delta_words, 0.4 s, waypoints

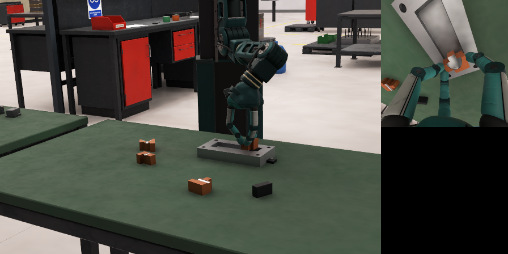R 136 432 1423, -4 100 -8, 100 4 -1, 32, tips 0 -9 153, 47 27 154, -8 4 153. Base. Camera 497, -1 26 96, 100 4 0

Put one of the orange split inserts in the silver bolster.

R right 1 down 5 away 2 tipaway 2 tipright 1 close 15t500505498i481489498m508495496 B500500500
